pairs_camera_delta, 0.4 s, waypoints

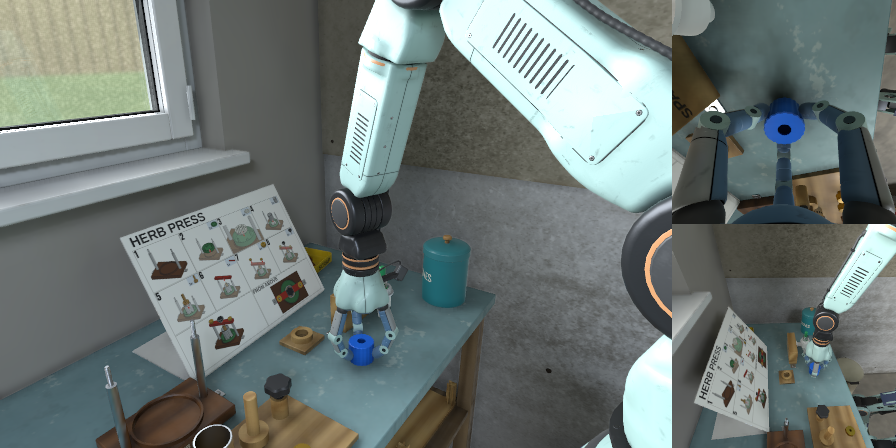R 44 212 773, 2 94 35, 11 34 -93, 38, tips 0 -27 146, 24 14 146, -23 13 146. Base. Camera 495, -2 -94 -35

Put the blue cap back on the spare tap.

position x=+1 y=-57 z=-16 grip=-15 thumb thumb_x=+0 thumb_y=+19 thumb_z=-8 index index_x=-23 index_y=-14 index_z=-12 middle middle_x=+22 middle_y=-13 middle_z=-12 | base forward=+0 left=+0 turn_left=+0.0
